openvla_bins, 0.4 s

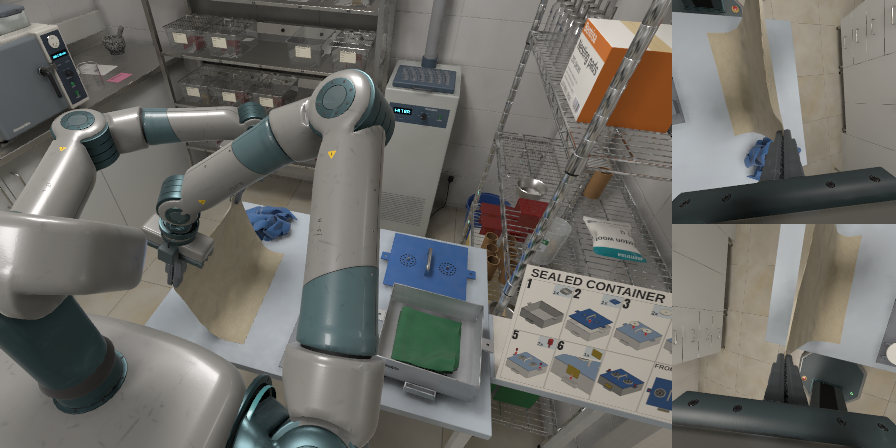R -357 123 841, -34 64 70, 91 42 6, 2. L -280 -73 1058, -34 63 70, -91 -42 -6, 2. Base. Camera 912, 2 -74 -68

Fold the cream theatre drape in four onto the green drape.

106 135 142 130 122 135 6 106 135 142 131 122 134 6 128 128 128
